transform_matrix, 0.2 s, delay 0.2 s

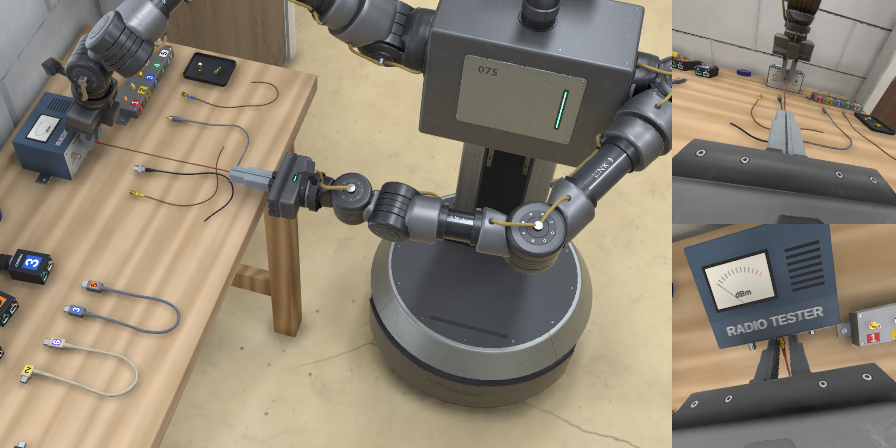R 413 -719 51, -2 -24 -97, -100 0 2, 15. L 413 -439 46, 3 -100 -1, -100 -3 -1, 0. Camera 1408 40 1358, -58 -17 -80, -29 96 0
right matrix: 0.008 -1.000 -0.018 0.413 -0.970 -0.004 -0.241 -0.719 0.241 0.019 -0.970 0.051; gripper: 0.015
left matrix: -0.005 -1.000 0.026 0.413 -0.009 -0.026 -1.000 -0.439 1.000 -0.006 -0.008 0.046; gripper: 0.000

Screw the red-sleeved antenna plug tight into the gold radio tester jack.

right matrix: 0.043 -0.987 -0.155 0.415 -0.970 -0.004 -0.243 -0.717 0.239 0.161 -0.958 0.049; gripper: 0.005
left matrix: -0.005 -1.000 0.026 0.413 -0.007 -0.026 -1.000 -0.438 1.000 -0.006 -0.007 0.047; gripper: 0.003
